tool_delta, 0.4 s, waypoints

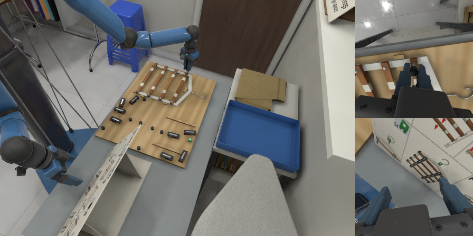R -303 784 356, 40 90 16, 49 -6 -87, 94. L 131 852 1043, 1 100 0, 78 0 -63, 15. Base. Camera 920, 7 78 62, 100 -8 0

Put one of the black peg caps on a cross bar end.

R500500500 L500501512500500500485 B500500500
